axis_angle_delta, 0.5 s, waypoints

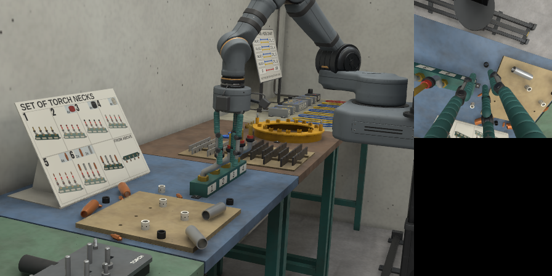R 413 232 112, 1 -1 -100, -86 51 -1, 36. Base. Camera -117 1579 475, 40 -89 -21, -91 -41 3

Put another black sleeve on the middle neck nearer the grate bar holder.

position: -1.1 0.9 -9.4; rotation: 0.09 0.05 -1.00 6.0
